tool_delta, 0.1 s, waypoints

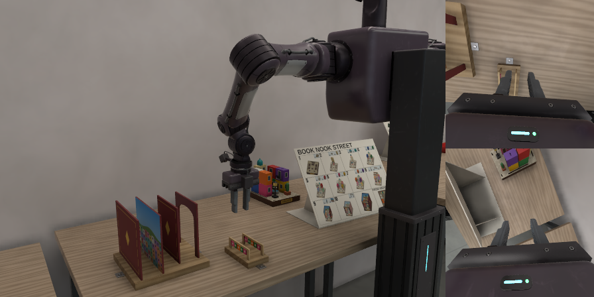R 517 166 1662, -30 95 -6, -21 0 98, 42. L 47 404 1106, -3 100 5, 85 0 53, 32. Base. Camera 532, 0 19 98, 100 2 0

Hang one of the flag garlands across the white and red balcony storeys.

R500500500500499501500 L461464520500504500500 B500500500
